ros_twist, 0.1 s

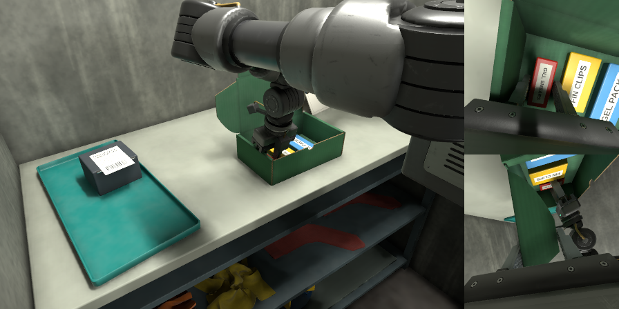R 601 -47 183, -2 90 -43, -100 -2 1, 55. L 537 108 17, 26 0 -97, 2 -100 0, 42. Base. Camera -79 560 523, 74 -40 -54, -50 -86 -4

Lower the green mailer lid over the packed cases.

right_twist: {linear: {x: 0.001, y: 0.000, z: -0.005}, angular: {x: 0.00, y: 0.00, z: 0.00}}
right_gripper: {position: 0.055}
left_twist: {linear: {x: 0.000, y: 0.000, z: 0.000}, angular: {x: 0.00, y: 0.00, z: 0.00}}
left_gripper: {position: 0.042}
cmd_vel: {linear: {x: 0.000, y: 0.000}, angular: {z: 0.00}}
